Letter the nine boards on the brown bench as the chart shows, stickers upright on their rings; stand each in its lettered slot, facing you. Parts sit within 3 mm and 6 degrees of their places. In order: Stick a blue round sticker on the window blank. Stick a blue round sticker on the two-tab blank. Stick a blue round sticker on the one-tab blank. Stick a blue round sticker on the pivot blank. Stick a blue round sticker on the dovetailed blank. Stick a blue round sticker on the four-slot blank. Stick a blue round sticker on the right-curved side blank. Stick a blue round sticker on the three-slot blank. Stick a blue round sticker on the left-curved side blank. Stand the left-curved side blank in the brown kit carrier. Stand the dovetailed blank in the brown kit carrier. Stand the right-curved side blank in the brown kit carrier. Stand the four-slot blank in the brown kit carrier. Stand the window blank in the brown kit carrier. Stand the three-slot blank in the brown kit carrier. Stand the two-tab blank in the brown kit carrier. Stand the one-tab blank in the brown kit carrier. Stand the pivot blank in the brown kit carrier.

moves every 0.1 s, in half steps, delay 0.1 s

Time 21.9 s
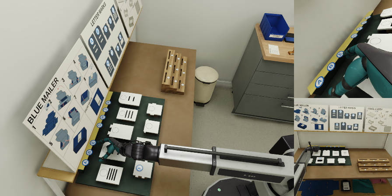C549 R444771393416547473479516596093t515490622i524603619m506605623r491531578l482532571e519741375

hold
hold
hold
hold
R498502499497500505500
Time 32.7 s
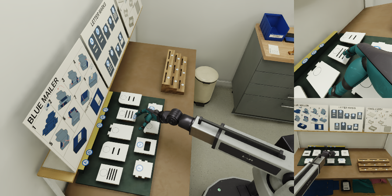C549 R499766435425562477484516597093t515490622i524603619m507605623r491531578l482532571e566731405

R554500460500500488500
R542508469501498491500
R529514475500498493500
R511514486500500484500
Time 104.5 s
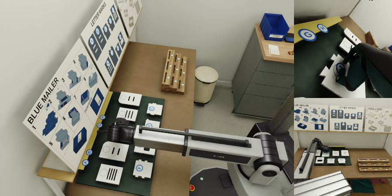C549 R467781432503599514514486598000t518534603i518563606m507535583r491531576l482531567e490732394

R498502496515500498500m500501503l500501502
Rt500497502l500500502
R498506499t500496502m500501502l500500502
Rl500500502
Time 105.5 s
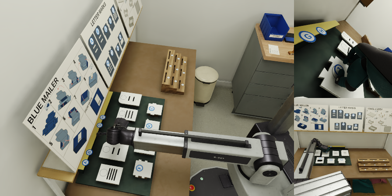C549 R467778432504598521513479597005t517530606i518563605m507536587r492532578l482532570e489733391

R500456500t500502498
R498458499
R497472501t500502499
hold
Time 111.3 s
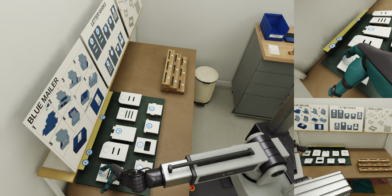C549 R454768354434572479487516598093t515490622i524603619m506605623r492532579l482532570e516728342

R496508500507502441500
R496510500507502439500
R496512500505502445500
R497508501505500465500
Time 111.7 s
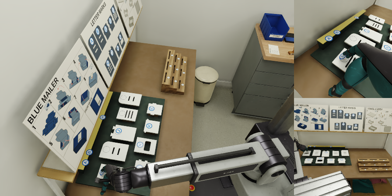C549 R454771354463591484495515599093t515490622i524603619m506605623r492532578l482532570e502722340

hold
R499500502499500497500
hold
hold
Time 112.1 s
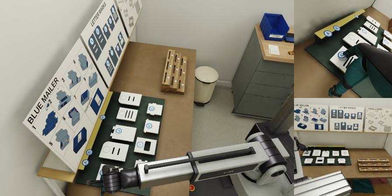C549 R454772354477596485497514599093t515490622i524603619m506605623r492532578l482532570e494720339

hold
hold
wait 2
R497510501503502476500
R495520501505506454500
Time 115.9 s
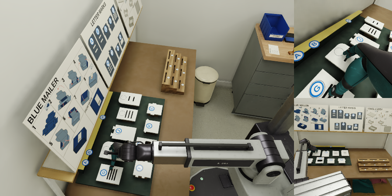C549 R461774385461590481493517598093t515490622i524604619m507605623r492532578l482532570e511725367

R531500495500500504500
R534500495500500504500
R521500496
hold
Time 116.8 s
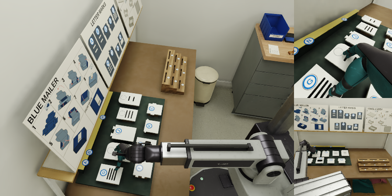C549 R467774384458589481492517598093t515490622i524604619m507605623r492532578l482532570e519725367

R477486495496500526500
R447490491496498530500
R423496488496498537500
R412502487496498542500
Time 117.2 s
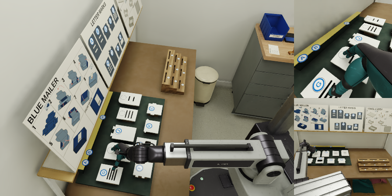C549 R460770383441578478488518598093t515490622i524604619m507605623r492532578l482532570e520729367

R420502489496498542500
R435504491495498539500
R452506494494498536500
R465508495497498531500
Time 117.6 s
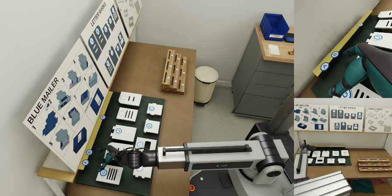C549 R445770380423559476482517597093t515490622i524604619m507605623r492532578l482532570e515736366

R483506497498500520500
R494502499
hold
hold
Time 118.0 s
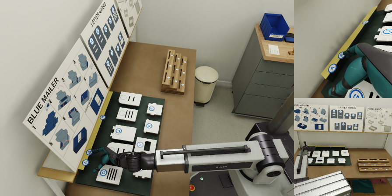C549 R440771379415547474479516596093t515490622i524604619m507605623r492532578l482532570e514742366

R497502501501500505500
R495504501501500510500
R495502501500500512500
R499498502498500511500
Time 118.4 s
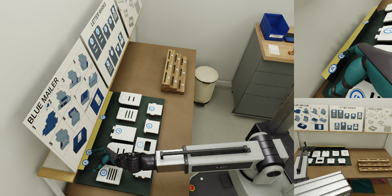C549 R439771380414544474478515597093t515490622i524604619m507605623r492532578l482532570e515744366

R500492500
R500486500501500503500
R500480500
R503478499500500500500
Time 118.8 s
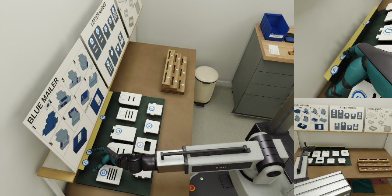C549 R439769380412539474478514596093t515490622i524604619m506605623r492532578l482532570e515744366

R520480498500500493500
R542484497501500482500
R558494505504498474500
R561502516504498470500
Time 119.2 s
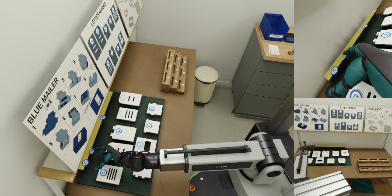C549 R446765379415546474479515597093t515490622i524604619m506605623r492532578l482532570e522736366

R554508523503498472500
R544508524501500475500
R535510523502500478500
R525510517504500479500
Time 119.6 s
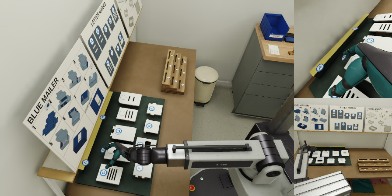C549 R457767384426562475481517597093t515490622i524604619m506605623r492532578l482532570e527731370

R508510510504500474500
R498510503505502468500
R493510500509502454500
R496510500509502442500
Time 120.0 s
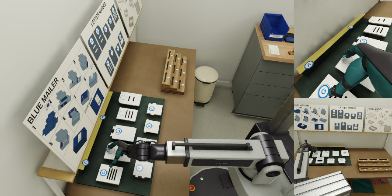C549 R460769386441577478485517597093t515490622i524604619m506605623r492532578l482532570e519726369

R497510498508502440500
R497510498508502444500
R498508499507502465500
R497502501
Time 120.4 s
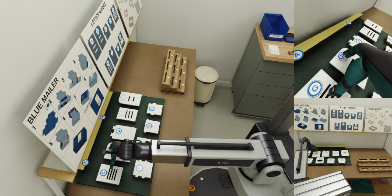C549 R461772386476596484493515599093t515490622i524604619m506605623r492532578l482532570e503721367

hold
hold
R497510501503498476500
R496518500505498454500
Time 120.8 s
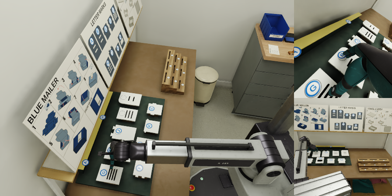C549 R461772386478596485494514599093t515490622i524604619m506605623r492532578l482532570e502721366

R491518499507498450500
R491514499507498453500
R489516498506500455500
R489518498505500456500
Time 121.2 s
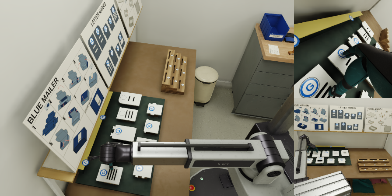C549 R461775386511599490497511599093t515490622i524604619m507605623r492532578l482532570e485722364

R493516500501500471500
R497514501m499499500
Ri500499500
R502510501495500504500
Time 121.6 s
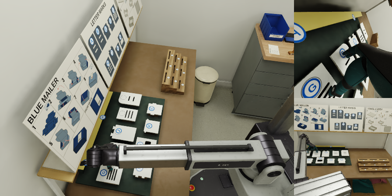C549 R460776386531595494499507600093t515490622i523604619m506606623r492532578l482532570e473725362

R508500502491500527500i500498501
R514492504486500550500i501498501m500498501
R519490504486500557500
R517490503488502554500
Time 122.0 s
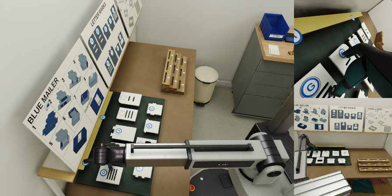C549 R461775386513599490496510599093t515490622i524603619m506606622r492532578l482532570e484722364

R515486502491502550500i500501500
R514480504492500549500
R511478502493500543500m500501500
R506480501495500535500
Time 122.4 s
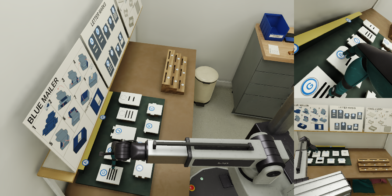C549 R463772386473595483491515598093t515490622i524604619m506604623r492532578l482532570e510721368

R502488501498500520500
hold
hold
hold
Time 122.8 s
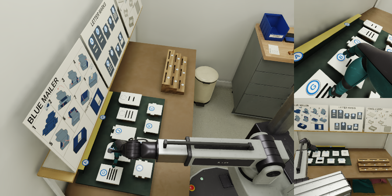C549 R463769386461590481489516598093t515490622i524604619m506605623r492532578l482532570e514721368

R492498528499500509500
R485498556499500518500
R480504584495500527500
R476508602494500534500
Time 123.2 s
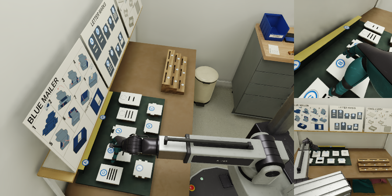C549 R460769396451585480487516598093t515490622i524604619m506605623r492532578l482532570e516724378

R474508613494500541500
R473506614494500545500
R477506608493500543500
R483504595494502536500
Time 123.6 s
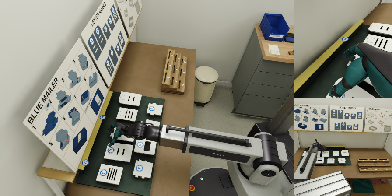C549 R454770419429566475482517597093t515490622i524604619m506605623r492532578l482532570e521733399

R486504581496502530500
R488506565496500526500
R489506549499500521500
R489508538500502516500
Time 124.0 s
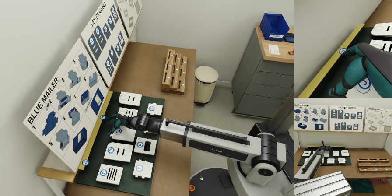C549 R451770434418550473478516596093t515490622i524604619m506605623r492532578l482532570e523740411

R492506521
hold
R500500500
hold
R498500499499500502500
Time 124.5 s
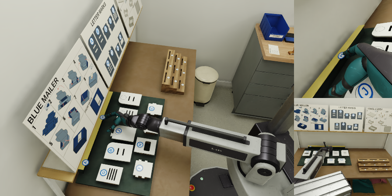C549 R450771437416547474479515596093t515490622i524604619m506605623r492532578l482532570e523742414

R497500498499500506500
R494502499499500509500
R497500498498500511500
R498498499498500511500
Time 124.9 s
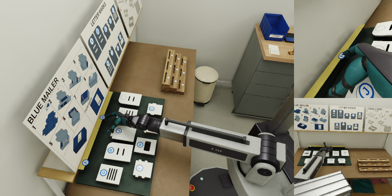C549 R449771437414543474478515596093t515490622i524604619m506605623r492532578l482532570e523744414

R500492500499500509500
R500488500
R500482500
R502478501499500497500
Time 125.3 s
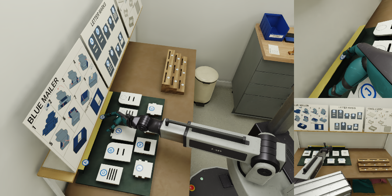C549 R449769436411538473477515596093t515490622i524604619m506605623r492532578l482532570e524745414

R520476510502500489500
R539480521502502480500
R556492531503502472500
R562504537505502468500
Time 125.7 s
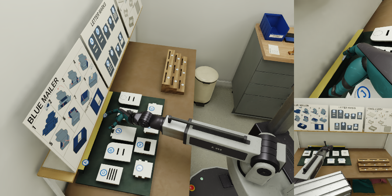C549 R454765439414545474479516597093t515490622i524604619m506605623r492532578l482532570e527738415

R556510534503502472500
R545510530503502476500
R535510523502500480500
R526510518501500482500
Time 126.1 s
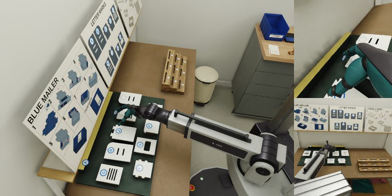C549 R467767447426563477484517597093t515490622i524604619m506605623r492532578l482532570e534731420

R511510509503502476500
R496510502505502468500
R492510498507502453500
R494510499507504441500
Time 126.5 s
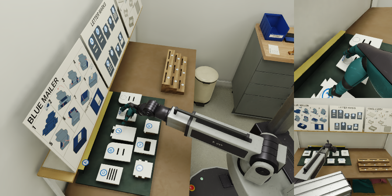C549 R470769449437574478487517598093t515490622i524604619m506605623r492532578l482532570e530728421

R496510500508504440500
R496510500508502444500
R497506498505500465500
hold
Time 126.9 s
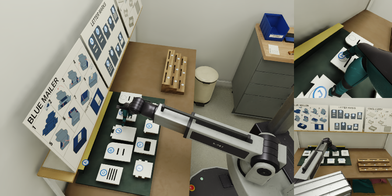C549 R471772449475596485497515599093t515490622i524604619m506605623r492532578l482532570e510721419

hold
hold
R498502499
hold
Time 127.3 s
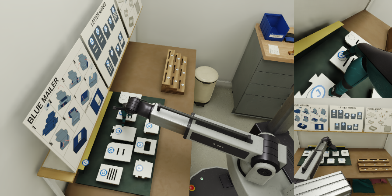C549 R471772449477596485497515599093t515490622i524604619m506605623r492532578l482532570e510721419

hold
R498502499
hold
hold
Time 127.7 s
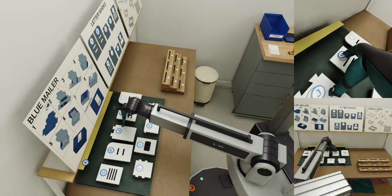C549 R471772449477596485497515599093t515490622i524604619m506605623r492532578l482532570e510721419

R498500499
hold
R498504499501500487500
R498512499504498463500
R495516497506498452500
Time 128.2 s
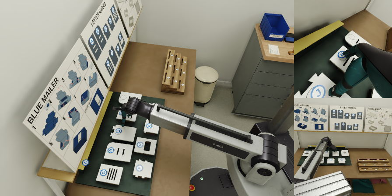C549 R471773449480597485497514599093t515490622i524604619m506605623r492532578l482532570e508721419

R492516498506498452500
R489516498505498454500
R489518498505500454500
R491518499503500464500
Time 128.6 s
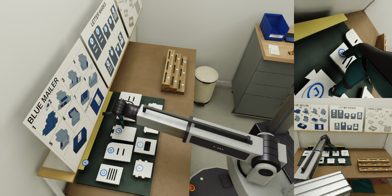C549 R471775448515598490500510599093t515490622i524604619m506605623r492532578l482532570e491722418

R494516499500500481500
hold
Rm501499500
R506504501492500514500i501499501
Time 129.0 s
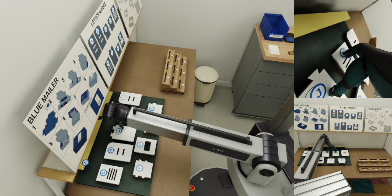C549 R471777448530595493502506600093t515490622i523604619m505606623r492532578l482532570e482725416

R512496503488500539500
R517490503487500556500i501498501
R520490502488500558500i500499500m501499500
R517488503491500553500
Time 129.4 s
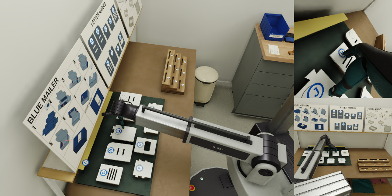C549 R472775449503599488499512599093t515490622i524603619m506605623r492532578l482532570e501721419

R515482502493500550500i500501500
R512478500495500546500
R507478500496500542500
R504484500497500528500
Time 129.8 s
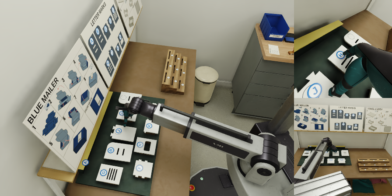C549 R474772449472595484494515599093t515490622i524603619m507605622r492532578l482532570e516721419

hold
R498498499
hold
R500500500
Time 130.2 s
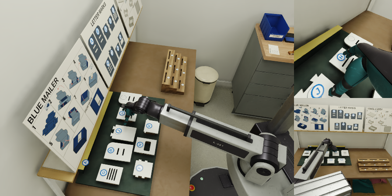C549 R474769449461590482492516598093t515490622i524604619m507605622r492532578l482532570e522721420

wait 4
R502500532
R504502563
R505508585
R506512595498500499500
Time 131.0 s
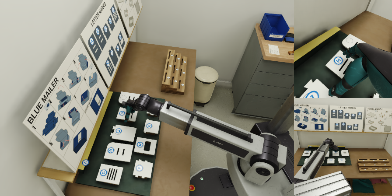C549 R474769455461590482492516598093t515490622i524604619m507605622r492532578l482532570e522721426

R506510587499502497500
R505506573499502497500
R505506554499500497500
R506510541499500497500
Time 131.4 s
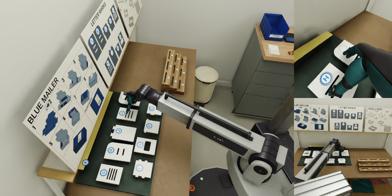C549 R476772475462590481493518598093t515490622i524604619m507605622r492532578l482532570e521723445

R504512524
R503512507501502503500
R512506496500500504500
R522502495500500504500
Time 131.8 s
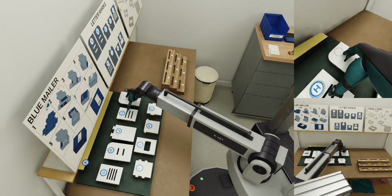C549 R477774479462590481493518598093t515490622i524604619m507605622r492532578l482532570e523725447

R529500494500500504500m499501501
R532500494500500504500
R522500495
hold
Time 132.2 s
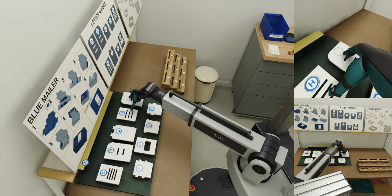C549 R484774478458589480492518598093t515490622i524604619m507606623r492532578l482532570e530725446

Rm499499500
hold
R498500499499500502500
R503494499498500511500
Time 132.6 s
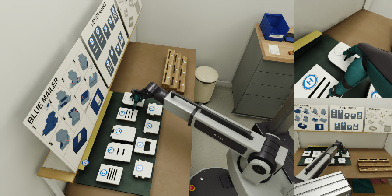C549 R484774478458589480492518598093t515490622i524604619m506606623r492532578l482532570e530725446

R502486497499500518500
R491480476498500520500
R479480450499500518500
R467488419498500515500
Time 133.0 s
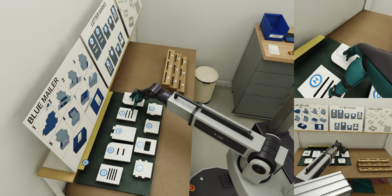C549 R483770475448583479490518598093t515490622i524604619m506605623r492532578l482532570e534725444

R461496395499500513500
R458502384499498513500
R456506380499498513500
R453508380496498514500
